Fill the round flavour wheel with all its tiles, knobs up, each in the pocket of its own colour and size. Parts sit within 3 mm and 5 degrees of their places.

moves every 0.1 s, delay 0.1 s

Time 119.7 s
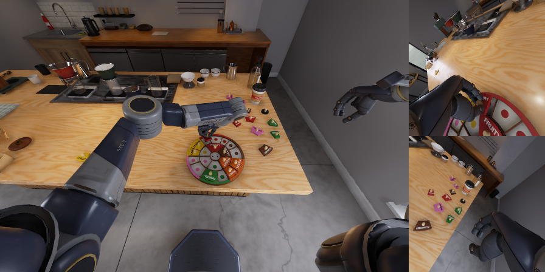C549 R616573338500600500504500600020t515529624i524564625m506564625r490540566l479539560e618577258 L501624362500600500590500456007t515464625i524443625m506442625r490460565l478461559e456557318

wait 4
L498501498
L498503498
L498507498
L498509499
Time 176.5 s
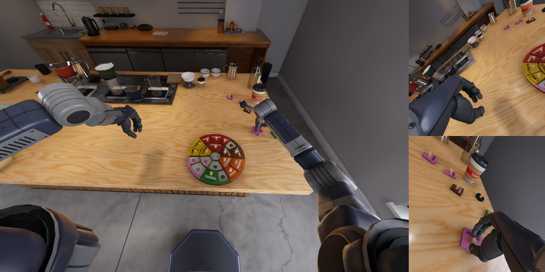C549 R572633381500600500564500577021t515529624i523564625m506565625r490540566l478539559e589595290 L432590336500600500495500400015t515468625i524438626m506438625r491460566l479461559e371543257

R501502498
hold
hold
R500499499
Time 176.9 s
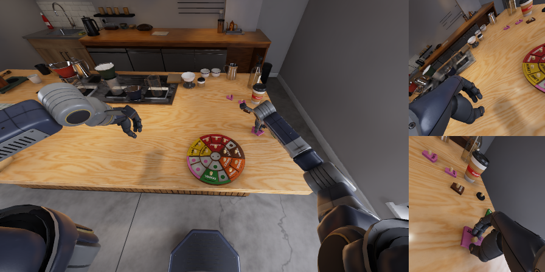C549 R572635381501600500564500577021t515529624i523564625m506565625r490540566l478539559e589595289 L432590336500600500495500400015t515468625i524438626m506438625r491460566l479461559e371543257

Rt500504500i500497500m500496500
Rt500505500i500496500m500495500
Ri500496500m500495500
Rt500504500i500496500m500495500
Rt500504500i500496500m500495500
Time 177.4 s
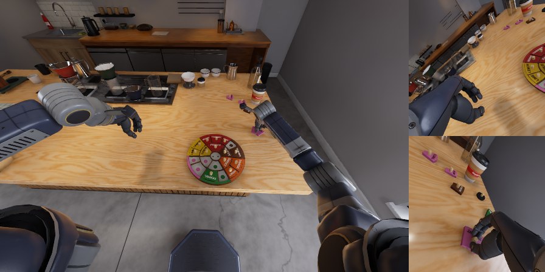C549 R572635381501600500564500577012t515533624i523560625m506560625r490540566l478539559e589595289 L432590336500600500495500400015t515468625i524438626m506439625r491460566l479461559e371543257

Rt500504500i500496500m500495500
Rt500499500i500495500m500499500
Ri500497500
R500499499t500502500i500500499m500498499r500500499
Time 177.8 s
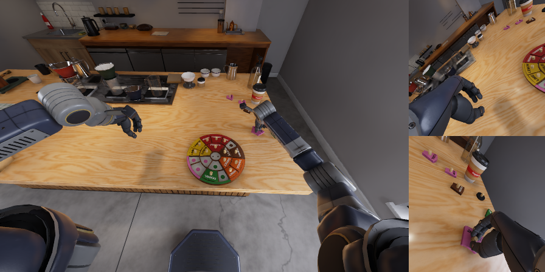C549 R572634381501600500564500577007t515534625i524556626m506556626r490540566l478539559e589595289 L432590336500600500495500400015t515468625i524438626m506439625r491460566l479461559e371543257

R500497499t500504499l501500499
R500493499i500502500
R500486499r500500499
R501481499
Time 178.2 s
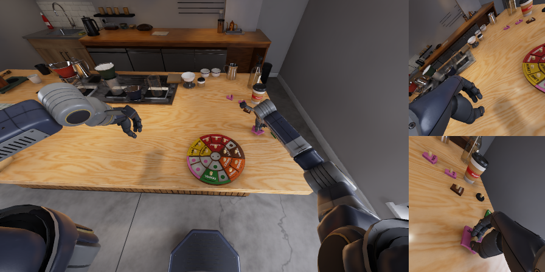C549 R572632381501600500564500577007t515535624i524558625m506556626r490540565l479539559e589595290 L432590336500600500495500400015t515468625i524438626m506439625r491460566l479461559e371543257

R501479499t500502500i500499500
R500480499e503489505
R500485499
R501490499
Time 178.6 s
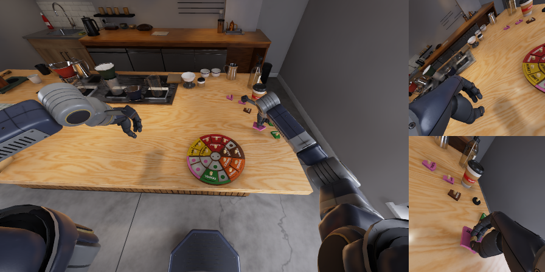C549 R572624381501600500564499577007t515536625i524558626m506555625r490540565l479539558e590592291 L432590336500600500495500400015t515468625i524438626m506438625r491460566l479461559e371543257

hold
R500498499
hold
hold
R499499497500495500500
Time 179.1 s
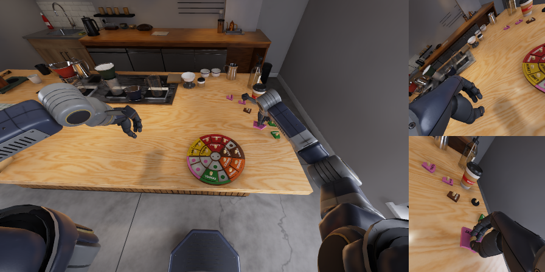C549 R572622381500600500564500577006t515536625i524558626m506555625r490540565l479539558e590590292 L432591336500600500495500400015t515468625i524438626m506439625r491460566l479461559e371543257

R497498496500489500500
R494498494500480500500
R490499490500472501500
R484499486500469501500e514506483
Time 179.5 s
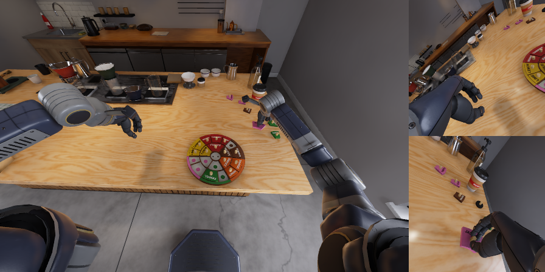C549 R570622380501600500549500587006t515536625i524558626m506555625r490540565l479539558e593592289 L432591336500600500495500400015t515468625i524438626m506439625r491460566l479461559e371543257

R479499483500469500500e512504485
R473499480500469500500e509505486
R468500477500468501500e506506488
R465500473500468501500e504506490
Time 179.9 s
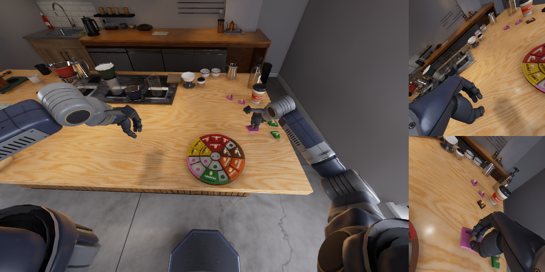C549 R560622373500600500503500600006t515536625i524558626m506555625r490540565l479539558e598594282 L432590336500600500495500400015t515468625i524438626m506439625r491460566l479461559e371543257

R461499470500469500500e502504493
R458499468500469500500e500503496
R456499467500469500500e498503500
R454500466500469500500e495502504
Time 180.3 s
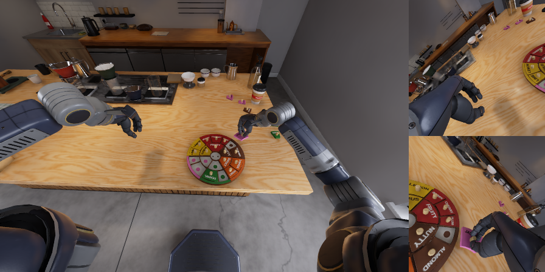C549 R543622361500600500456500590006t515536625i524558626m506555625r490540565l479539558e599596278 L432590336500600500495500400015t515468625i524438626m506438625r491460566l479461559e371543257

R453500465499468501500e493501508
R454500465499468501500e491499511
R455499466500469500500
R457499468500469500500
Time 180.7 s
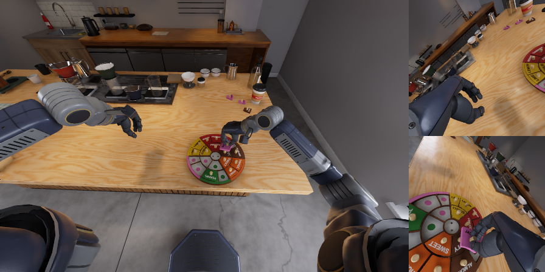C549 R522622346500600500419500558006t515536625i524558626m506555625r490540565l479539558e597597281 L432590336500600500495500400015t515468625i524438626m506439625r491460566l479461559e371543257

R460500470500469500500
R464500473500469500500
R468500475499469501500
R473500479499469501500e479491522
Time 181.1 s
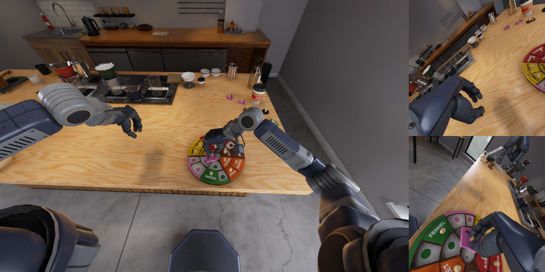C549 R504622333500600501401500514006t515536625i524558626m506555625r490540565l479539558e589595289 L432590336500600500495500400015t515468625i524438626m506439625r491460566l479461559e371543257

R477501482500469500500e478490521
R483504486500469500500e476491519
R487505490500470501500e477492516
R493504494500478501500
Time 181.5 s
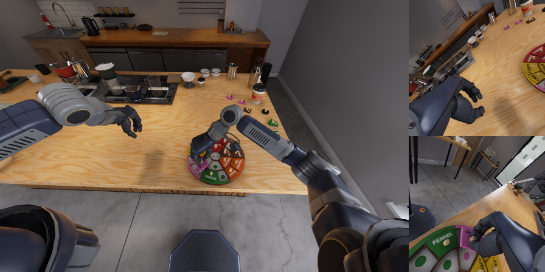C549 R493623325500600500406500466006t515536625i524558626m506555625r490540565l479539558e579591298 L432590336500600500495500400015t515468625i524438626m506439625r491460566l479461559e371543257

R497502496500488500500
R500501497500495500500
hold
hold
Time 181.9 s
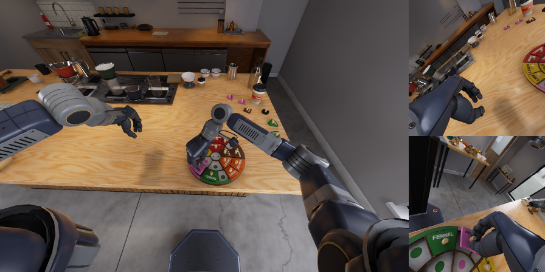C549 R491625323500600499416500445006t515536625i524558626m506555625r490540565l479539558e574590302 L432591336500600500495500400015t515468625i524438626m506438625r491460566l479461559e371543257

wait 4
R501500499
hold
hold
hold
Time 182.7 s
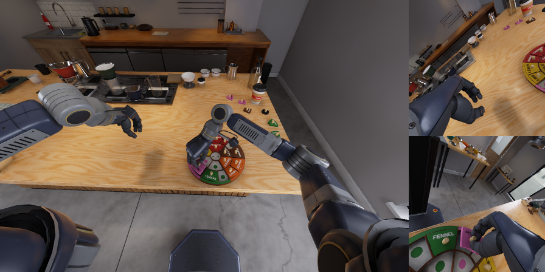C549 R491625323500600499416499446006t515536625i524558626m506555625r490540565l479539558e574590301 L432591336500600500495500400015t515468625i524438626m506438625r491460566l479461559e371543257

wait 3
R502501500499499501500
R502503501497499502500
R501506501496499502500
R501508501496499501500
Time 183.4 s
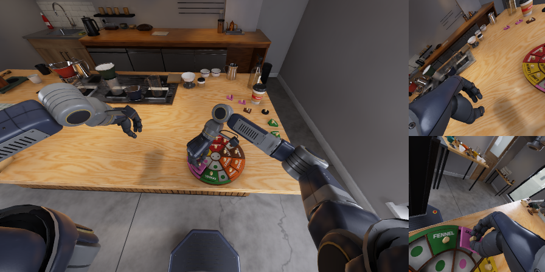C549 R491626324498600497417496445006t515536625i524558626m506555625r490540565l479539558e574591301 L432591336500600500495500400015t515468625i524438626m506439625r491460566l479461559e371543257

R501509500
R501508499
R501507498
R501506499
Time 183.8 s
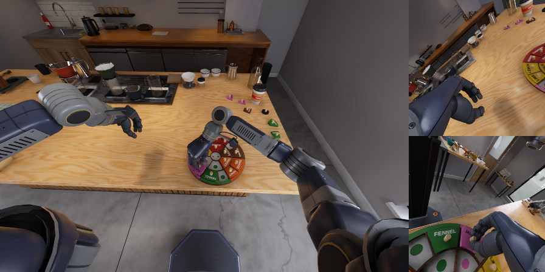C549 R491630324498600494417494444006t515536625i524558626m506555625r490540565l479539558e573592301 L432591336500600500495500400015t515468625i524438626m506439625r491460566l479461559e371543257

R501505499
R501504499
R501503499
R501502499
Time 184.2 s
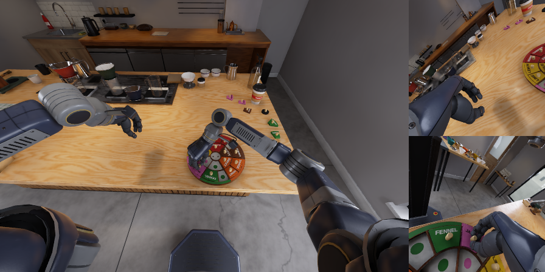C549 R491632324498600494417494444006t515535625i524558626m506555625r490540565l479539558e573594300 L432591336500600500495500400015t515468625i524438626m506438625r491460566l479461559e371543257

hold
hold
R500500499
hold
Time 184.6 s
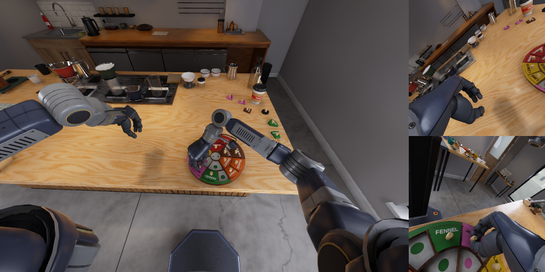C549 R491633324498600494417494444006t515535625i524558626m506555625r490540565l479539558e573594300 L432591336500600500495500400015t515468625i524438626m506439625r491460566l479461559e371543257

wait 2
Rt500501500
Rt500499500i500499500
Rt500498500i500502500m500502500
Rt500497500i500503500m500503500
Rt500496500i500505500m500505500
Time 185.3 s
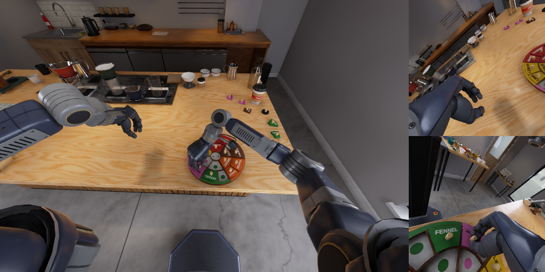C549 R491633324498600494417495444007t515535625i524558626m506555625r490540565l479539558e572594300 L432591336500600500495500400015t515468625i524438626m506439625r491460566l479461559e371543257

Rt500496500i500503500
Rt500496500i500502500
hold
Rt500497500
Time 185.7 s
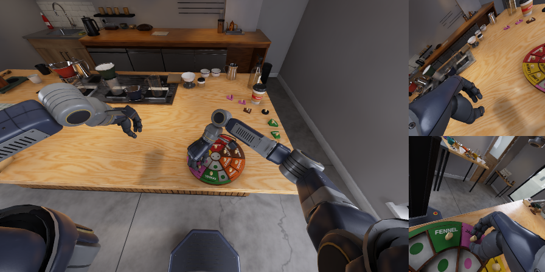C549 R491633324498600494417494444016t515531625i524563626m506560625r490540565l479539558e572594300 L432591336500600500495500400015t515468625i524438626m506439625r491460566l479461559e371543257

hold
Rt500499500m500501500
Rt500502500i500499500m500502500r500500501l500500501
Rt500503500
R501497499t500499500i500502500m500504500
R501493499t500499500
R501488499
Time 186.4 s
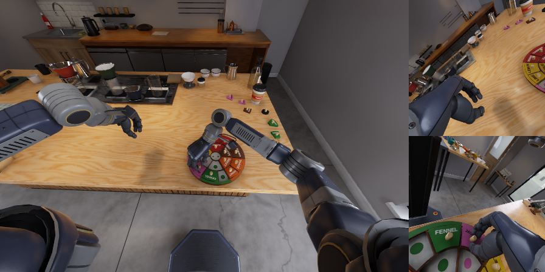C549 R491632324498600494417494444019t515530625i524563626m506563625r490540566l479539559e572594300 L432591336500600500495500400015t515468625i524438626m506439625r491460566l479461559e371543257

R501482498
R505481500500502500500e506491503
R512486503500507500500e513494499
R522492508501515500500
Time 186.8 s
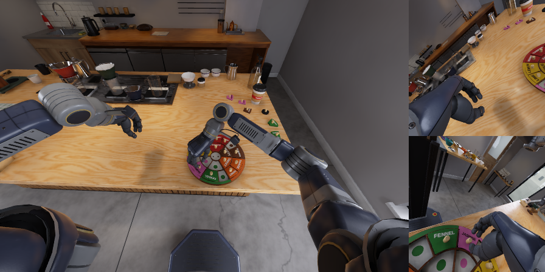C549 R492625325497600494416495447021t515529625i524565626m506564625r490540566l479539559e574591301 L432591336500600500495500400015t515468625i524438626m506439625r491460566l479461559e371543257

R531497513501524500500
R537499515500529500500
R539499516500531500500
R539500516501531500500e528508471
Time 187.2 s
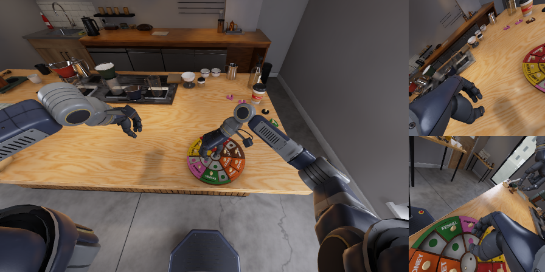C549 R506623331496600496402495482021t515529625i524565626m506565625r490540566l479539559e586594293 L432590336500600500494500400015t515468625i524438626m506439625r491460566l479461559e371543257

R538500516501531499500e525506472
R537500516500531499500e520506473
R537500516500530499500
R538499516500530499500
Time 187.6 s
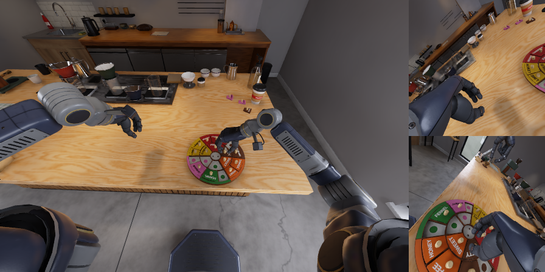C549 R523624339495600499405496530021t515529625i524565626m506565625r490540566l479539559e597598280 L432590336500600500495500400015t515468625i524438626m506439625r491460566l479461559e371543257

R538499516500531499500
R537500516500531499500
R537499516501530499500
R537499515500530499500e506501488
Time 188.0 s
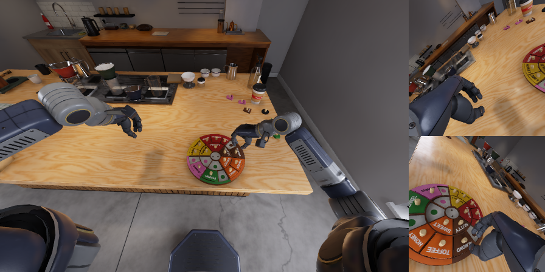C549 R540624346496600501429497570021t515529625i524565626m506565625r490540566l479539559e601600270 L432590336500600500495500400015t515468625i524438626m506439625r491460566l479461559e371543257

R537500516500531499500
R537500516500531499500
R537499516500531499500
R537499516499531499500
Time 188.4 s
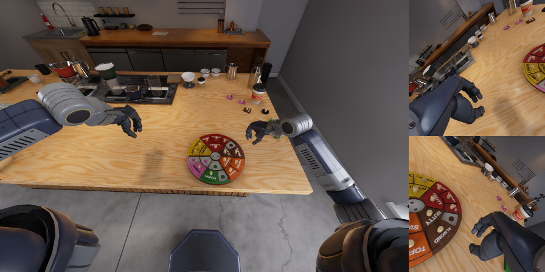C549 R556623354498600502469498595021t515529625i524565626m506565625r490540566l479539559e602602265 L432590336500600500495500400015t515468625i524438626m506439625r491460566l479461559e371543257

R537500516499531499500e500496507
R537500517500531499500e499495510
R537499517500531499500e497495513
R537500516500531500500e496494515
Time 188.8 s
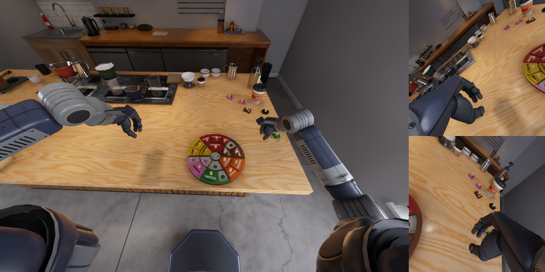C549 R573624362499600501517499599021t515529625i524565626m506565625r490540566l479539559e602601268 L432590336500600500495500400015t515468625i524438626m506439625r491460566l479461559e371543257

R537502516500531500500e496493517
R537504516499531499500e494492520
R537507516499531499500e492491522
R531507514500526499500e493491519
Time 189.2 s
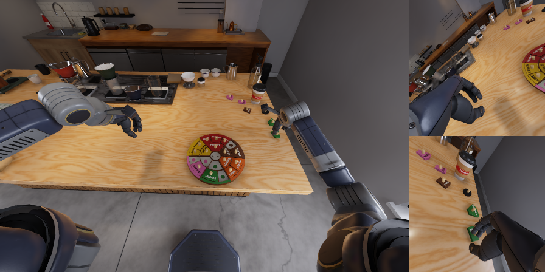C549 R590625369500600500561500579021t515529625i524565626m506565625r490540566l479539559e600598275 L432590336500600500495500400015t515468625i524438626m506439625r491460566l479461559e371543257

R521506509500516500500
R511503504500508500500
R504501500
hold
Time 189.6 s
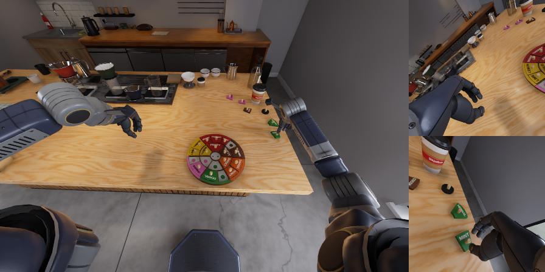C549 R598627373500600500577500564021t515529625i524565626m506565625r490540566l479539559e598595281 L432590336500600500495500400015t515468625i524438626m506439625r491460566l479461559e371543257

hold
hold
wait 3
R499499499
hold
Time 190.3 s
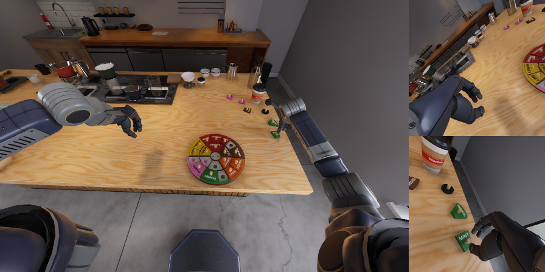C549 R598627373500600500577500564021t515529625i524565626m506565625r490540566l479539559e598595281 L432590336500600500495500400015t515468625i524438626m506439625r491460566l479461559e371543257

hold
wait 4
R499501500
R498504501
R498508501
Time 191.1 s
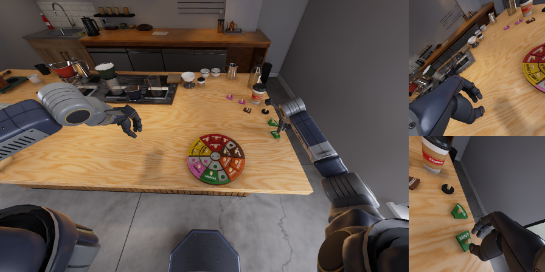C549 R598628373500600500577500564021t515529625i524565626m506565625r490540566l479539559e597595281 L432590336500600500495500400015t515468625i524438626m506438625r491460566l479461559e371543257

R499511500
R499511500
R500510499
R501507499
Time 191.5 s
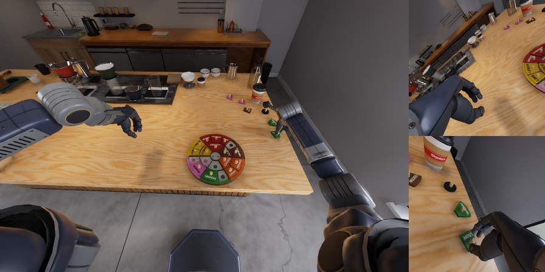C549 R597632374500600500576500564021t515529625i524565626m506565625r490540566l479539559e596596281 L432590336500600500495500400015t515468625i524438626m506438625r491460566l479461559e371543257

R501504499
hold
hold
hold
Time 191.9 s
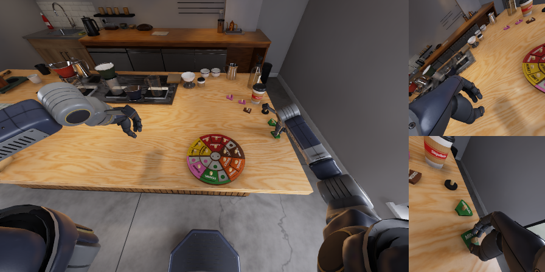C549 R597634374500600500577500564021t515529625i524565626m506565625r490540566l479539559e596597281 L432590336500600500495500400015t515468625i524438626m506439625r491460566l479461559e371543257

Rt500506500i500493500m500495500
hold
Rt500506500i500493499m500495500
Rt500506500i499493499m500495500
Rt500505500i500494500m500495500
